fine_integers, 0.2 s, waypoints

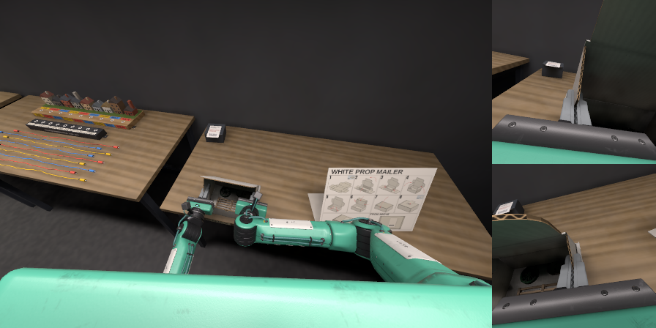R 501 -23 144, 86 -16 -48, -20 -98 -2, 2. L 555 193 120, 99 -15 2, -15 -99 1, 2. Base. Camera 131 3 783, 65 2 -76, 3 -100 0
50140,-2282,14360,26223,-2819,15547,202,55480,19312,11964,21191,-1553,21551,204,0,0,0

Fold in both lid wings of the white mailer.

49246,-2209,14772,26236,-2820,15531,4202,55518,19331,11965,21258,-1523,21531,10,-12,-2,-3
